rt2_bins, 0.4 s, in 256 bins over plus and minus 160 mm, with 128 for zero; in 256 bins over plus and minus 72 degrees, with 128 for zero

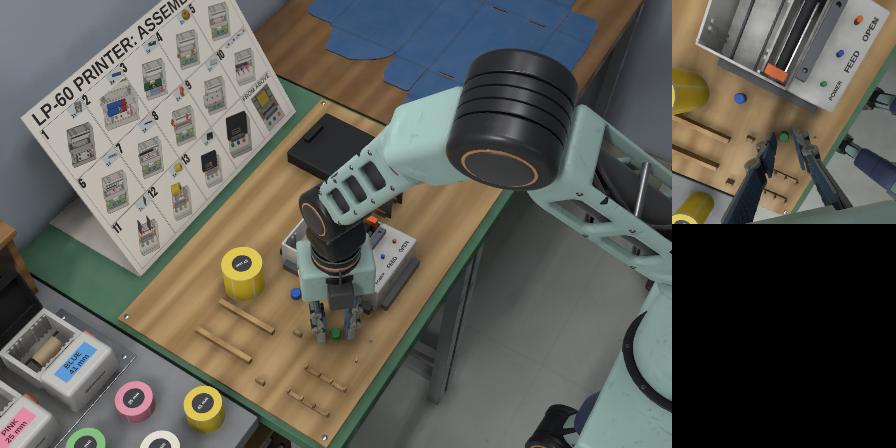R 457 90 24, 0 0 -100, -75 -66 0, 28. Base. Camera 120 628 1093, 32 -52 -79, -85 -53 0

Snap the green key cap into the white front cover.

0 128 128 127 128 128 128 241 128 128 128
